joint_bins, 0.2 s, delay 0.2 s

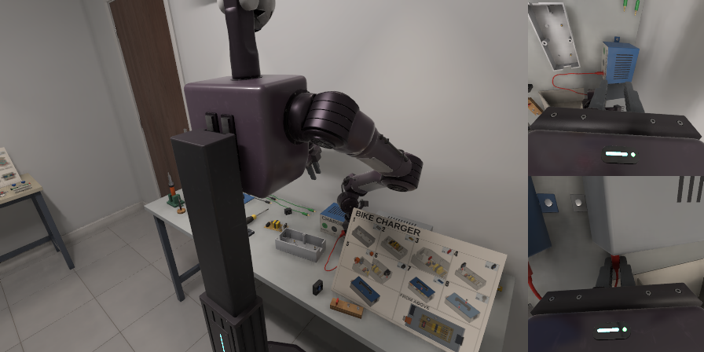R joints 50 21 -95 68 -63 -48 -47, 446 -168 829, 18 -34 -93, 0 -94 34, 12. L joints 88 32 -101 118 -73 -26 84, 436 60 1093, 33 -9 -94, 94 4 33, 28. Torso joints 926. Base. Camera -470 -548 1586, 65 64 -41, 67 -73 -9

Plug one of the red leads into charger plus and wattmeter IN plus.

128 127 128 126 129 128 127 0 128 128 128 128 128 128 128 64 128 128 128 128
